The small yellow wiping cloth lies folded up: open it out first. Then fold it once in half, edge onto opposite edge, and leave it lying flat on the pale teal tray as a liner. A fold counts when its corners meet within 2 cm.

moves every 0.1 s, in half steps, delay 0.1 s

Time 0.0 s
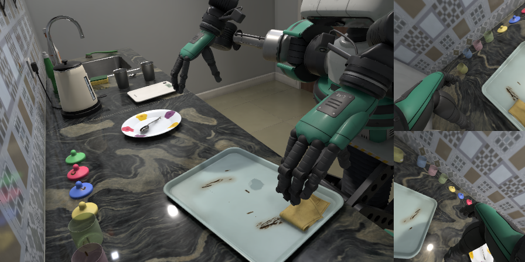C527 R488575456501600500409501459096t515488623i521606624m504606625r487607622l472604602e512562543 L533578348500600500591500542096t515512623i521394624m504394625r488393622l472396602e621577334

hold
Rm500498500
Ri498500500m500481499r500489501l500498501
Ri496500500m500456485r500458494l502476507
Ri495500500m502445462r502437467l506446496
Rm502459456r503450448l507439468
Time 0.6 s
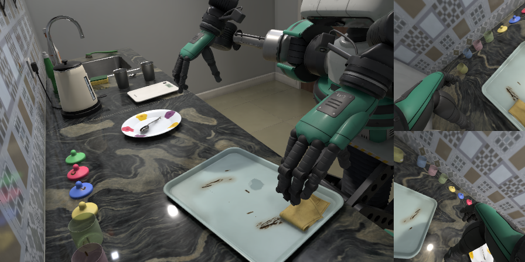C527 R488575456501600500409501459080t515488623i517606624m504561609r488562613l474576609e512562543 L533578348500600500591500542096t515512623i521394624m504394625r488393622l472396602e621577334

Ri498500500m502483469l505462455
Rl501490466
Rm500499494l500501484
Rm500500496r500500495
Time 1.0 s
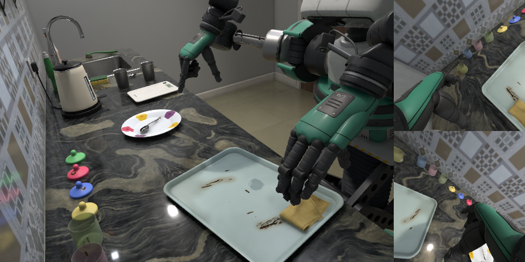C527 R488575456501600500409501459072t515488623i516605624m506544578r490540571l478539564e512562543 L533578348500600500591500542096t515512623i521394624m504394625r488393622l472396602e621577334

Rl501500496 Lm500502500
Li498500500m500519499r500511501l500502501
Rl500500499 Li496500500m500544485r500542494l502524507
Li495500500m501555462r502563467l506554496
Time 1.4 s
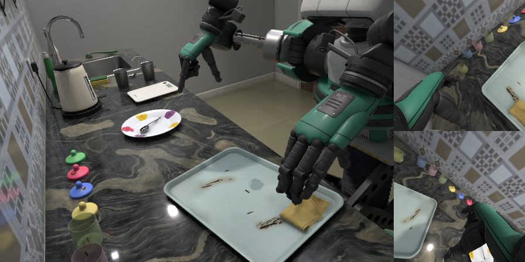C527 R488575456501600500409501459072t515488623i515605624m506544575r490540566l479539559e512562543 L533578348500600500591500542096t515512623i520394624m504406625r488401622l472398603e621577334

Lm502541456r503550448l507561468
Li498500500m502517469r502523457l505538455
Lm501504488l501510466
Lm500501494l500499484
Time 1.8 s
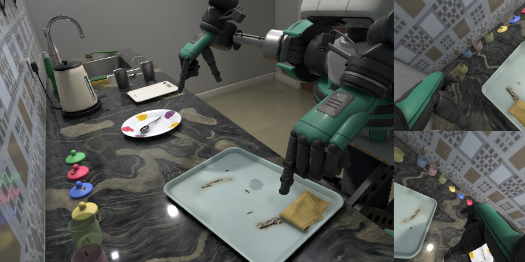C527 R488575456501600500409501459072t515488623i515605624m506544575r490540566l479539560e512562543 L533578348500600500591500542071t515512623i516395624m506456579r490460572l479462570e621577334

Li500501500m500500496r500499495
R507504493t500506501i500495501 L500502500t500494501i500506501l501500496
R520510480498498499500t500511501i500489501 L498506499t500489501i500511501
R538520460497494498500t500512501i500488501 L498512496t500488501i500514501m500500499
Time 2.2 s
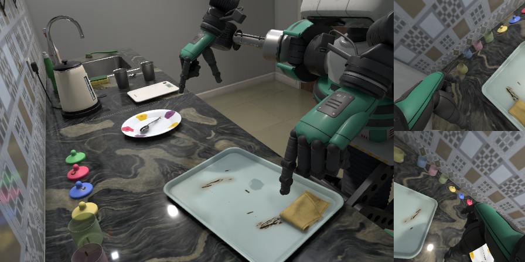C527 R489575455501600500409501459066t515491624i515602625m506544575r490540566l479539560e512562543 L533578348500600500591500542066t515509624i516399625m506456575r490460567l479461560e621577334

R553530441497492498500t500513500i500487500 L498512496t500487500i500514500
R565536430497490498500t500512500i500487500 L498514496t500487500i500513500
R571540425495490497500t500513500i500487500 L497516498t500487500i500513500
R572542423495490497500t500513500i500487500e477498440 L497522498t500487500i500513500
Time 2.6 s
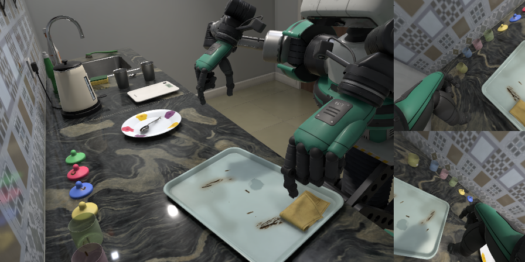C527 R502583441503600497412501453039t515509624i516582625m506544575r490540566l479539560e507562533 L532582347500600500591500542037t515490624i516419625m506456574r490460566l479461559e622578334

R572542423495490497500t500512500i500488500e479498434 L497524498t500489500i500512500
R572540423495488497500t500510500i500488500e483498424 L496526495t500491500i500505500
R572542423495488497500t500508500i500490500e485504421 L494528494t499500500i499500500
R571544425495490497500t500509500i500496500e489506419 L494528494t501485497i502517496m500500499r500500498l500500499
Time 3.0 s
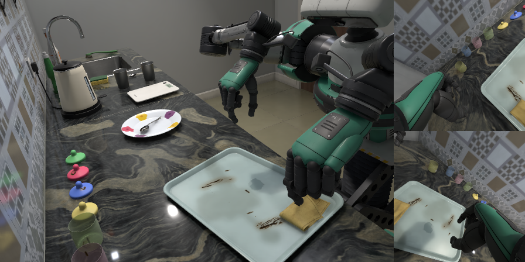C527 R515590426505600495415501447020t515521624i516569625m506544575r490540566l479539560e504562521 L531586347500600500591500542022t515479624i516429625m506456574r490460566l479461559e624579334

R569546424493490496500t500503500i499496500e494512415 L496526495t500499500i500502500m500500501r501500500l500500501
R569548424493490496500t500504500e498514415 L497528498t501492499i501507499m501500500r501500500l500500501
R568550425494490498500t500507498i500492498m500500499r500501499 L497528498500502500500t499503501i498493502m500500501r500500501
R570548426494490498500t502525492i504476491m500500497r500500498l500501498 L497524498t500502501
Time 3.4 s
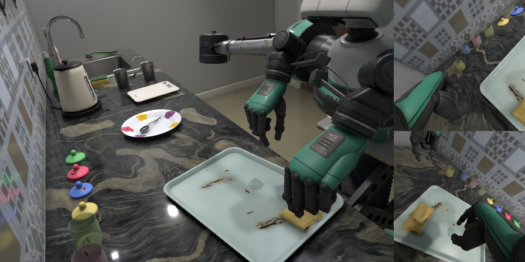C527 R532601408508599491419501441009t515529624i515563625m506544574r490540566l479539560e502564499 L530593346500600500591500541012t515473624i516435625m507457574r491460566l479461560e627579334

R570550426495490497500t500505499i501495499m500500499r500500499l501500500 L498524496i499495501
R567548427493490496500t501512496i502489496m500500498r500500498l501500498 L498518499
R565548430495490497500t499489503i498512504m500500502r500500501l500500501e522520423 L498514499
R555540443494492498500l500500501e522512438 L498512499
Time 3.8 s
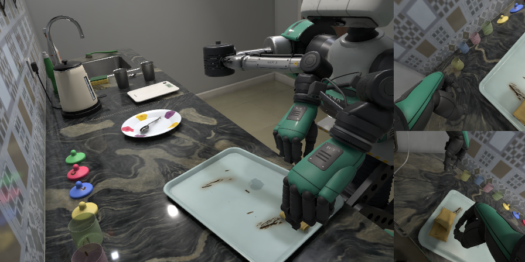C527 R544610395510599489423501436000t516540621i517552622m506544572r490540564l479539558e505568486 L530597345500600500591500541017t515476625i515431626m506456575r490460566l479461560e628580334

R540528457496494499500i498511503 L498512499
R522514474t500496501 L500506500
hold
R501500498498500499500 L500500500
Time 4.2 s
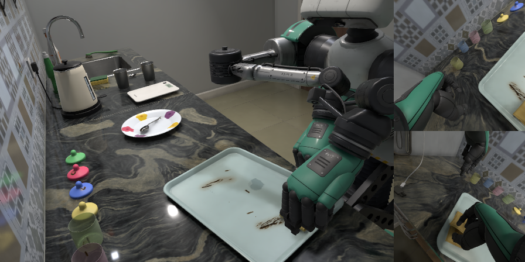C527 R552616387511599488426500433009t515529624i515563625m506544575r490540566l479539559e509570475 L530599345500600500591500541018t515476625i515431626m506456575r490460566l479461560e629580334

hold
hold
R502506501
R503518502
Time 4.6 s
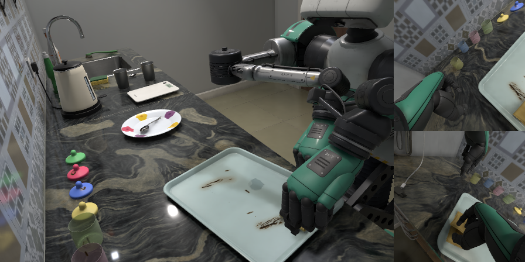C527 R552616387512598487426500433009t515529624i515563625m506544575r490540566l479539559e509571475 L529599345500600500591500541018t515476625i515431626m506456575r490460566l479461560e629580334

R505532503
R507538504
R505536503500498500500
R503524502
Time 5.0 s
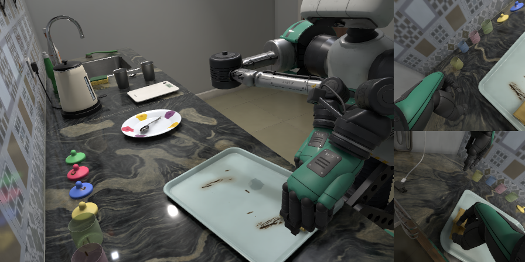C527 R553622387512598487426500433009t515529624i515563625m506544575r490540566l479539559e509573475 L529599345500600500591500541018t515476625i515431626m506456575r490460566l479461560e629580334

R500518500
R500514500
R500510500
hold
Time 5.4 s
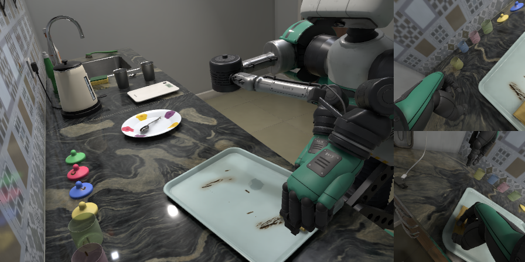C527 R553626387512598487426500432009t515529624i515563625m506544575r490540566l479539559e509576475 L529599345500600500591500541018t515476625i515431626m506456575r490460566l479461560e629580334

hold
hold
R500504500
R500506500
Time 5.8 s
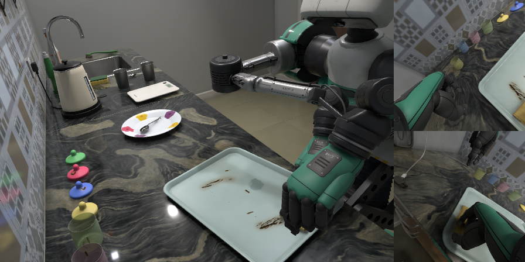C527 R553626387512598487426500432009t515529624i515563625m506544575r490540566l479539559e509576475 L529599345500600500591500541018t515476625i515431626m506456575r490460566l479461560e629580334

R500506500
hold
hold
hold
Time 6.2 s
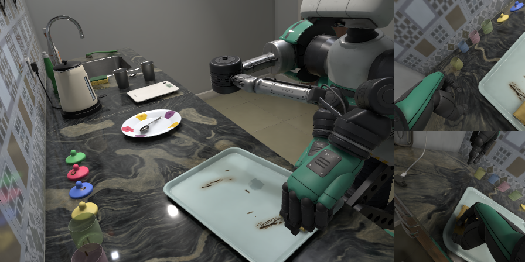C527 R553628387512599487426500432009t515529624i515563625m506544575r490540566l479539559e509576475 L529599345500600500591500541018t515476625i515431626m506456575r490460566l479461560e629580334

R502502501
R502506501
hold
R500502500
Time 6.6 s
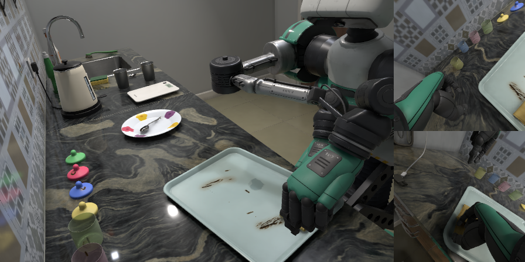C527 R553628387512599487426500432009t515529624i515563625m506544575r490540566l479539559e509577475 L529599345500600500591500541018t515476625i515431626m506456575r490460566l479461560e629580334

Re500492500
hold
hold
R499504502
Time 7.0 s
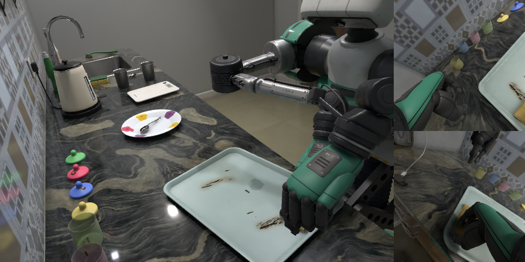C527 R553629387512598487426500432009t515529624i515563625m506544575r490540566l479539559e509576475 L529599345500600500591500541018t515476625i515431626m506456575r490460566l479461560e629580334

R499506502
hold
R500504500
Ri500501500
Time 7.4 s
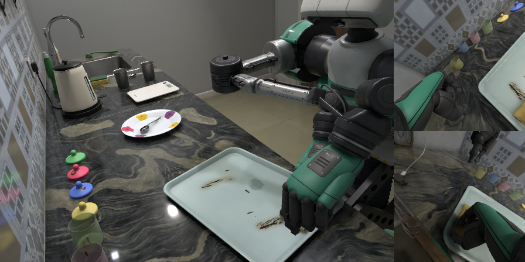C527 R553629387512598487426500432009t515529624i515563625m506544575r490540566l479539559e509576475 L530599345500600500591500541018t515476625i515431626m506456575r490460566l479461560e629580334

hold
R500502500i500502500
R500496500
R497492501i499502500
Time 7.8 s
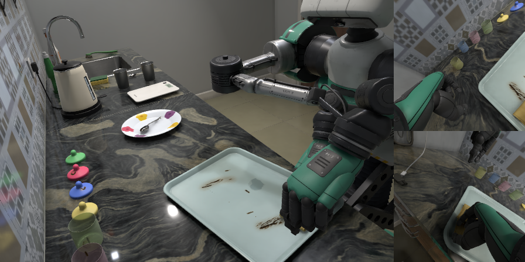C527 R553629387512598487426500432010t515529624i516564625m506544575r490540566l479539559e509576475 L529599345500600500591500541018t515476625i515431626m506456575r490460566l479461560e629580334

R493492500i499501500
R491498499i499500500
R493506500i500499500
R497510501
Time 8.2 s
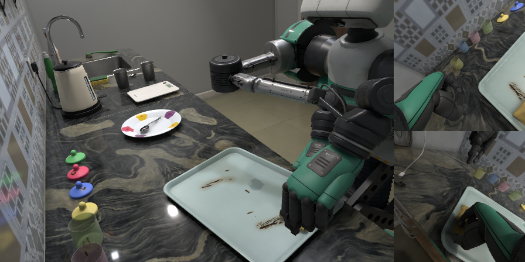C527 R551628387512598487426500432010t515529624i515565625m506544575r490540566l479539559e509576475 L529599345500600500591500541018t515476625i515431626m506456575r490460566l479461560e629580334

R500508500
hold
hold
Rt500504500i500496500
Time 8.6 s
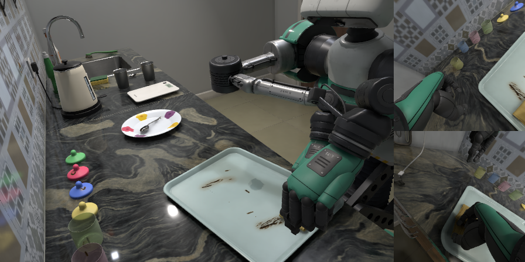C527 R551629387512598487426500432009t515529624i515564625m506544575r490540566l479539559e508576476 L530599345500600500591500541018t515476625i515431626m506456575r490460566l479461560e629580334

hold
Rt500505500i501496500
R500504500t500505500i501495500
Rt500505500
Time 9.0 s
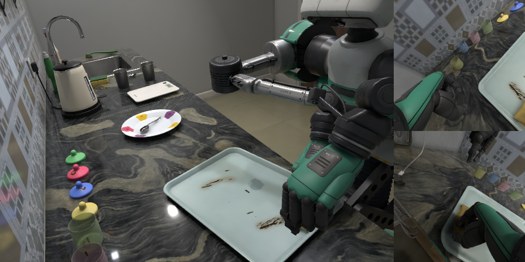C527 R551629387512598487426500432004t515533624i516560625m506544574r490540566l479539559e508576476 L530599345500600500591500541018t515476625i515431626m506456575r490460566l479461560e629580334

Rt500505500i500496500
Rt499505500i500495500
Rt499505500
Rt500506500i501495500
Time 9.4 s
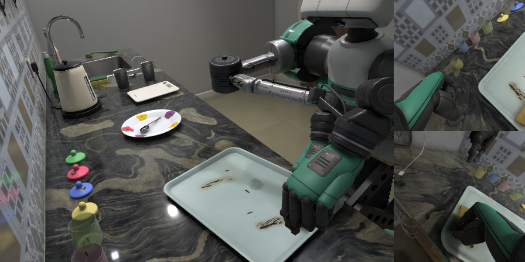C527 R551629387512598487426500432000t516537625i516555626m506544574r490540566l479539559e508576476 L530599345500600500591500541018t515476625i515431626m506456575r490460566l479461560e629580334

Rt499507500i501494499
Rt499509499i501493498
Rt500506498i501495499
Rt500510496i501491497m500500498r500500499l500500499
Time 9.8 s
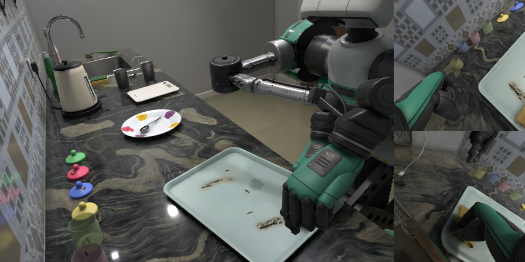C527 R551629387512598487426500432000t515539626i516554626m506544574r490540566l479539559e508576476 L530599345500600500591500541018t515476625i515431626m506456575r490460566l479461560e629580334

Rt501513495i502487496m500500497r500500497l500500497
Rm500500497l501500497
Rm500500497r500500497
Rm500500497r500500497l501501498
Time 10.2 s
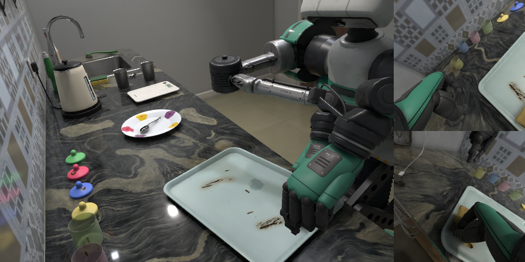C527 R551629387512598487426500432000t516538626i517552626m506544571r490540563l479539557e508576476 L530599345500600500591500541018t515476625i515431626m506456575r490460566l479461560e629580334

Rm500500497l500500498
Rm500500497r500500497l500500498
Rm500500497r500500497l500500498
Rm500500497l500501498
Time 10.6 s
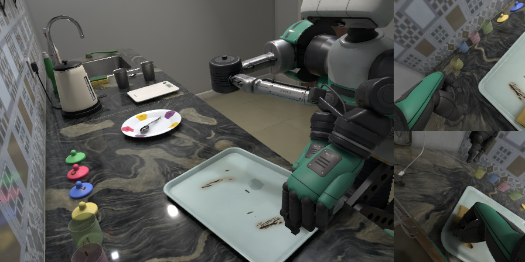C527 R551629387512598487426500432000t516538626i517552626m506544568r491540560l479539554e508576476 L530599345500600500591500541018t515476625i515431626m506456575r490460566l479461560e629580334

Rm500500497r500501498l500501498
Rm500500497l500501498
Rm500501498r499501499
Rm500501498r499501499l500501499
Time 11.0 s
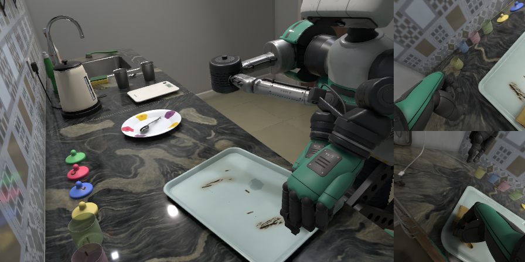C527 R551629387512598487426500432000t516538626i517552626m506544564r491541558l479541552e508576476 L530599345500600500591500541018t515476625i515431626m506456575r490460566l479461560e629580334

hold
Rr500501499
Rr500501499
Rr500502499
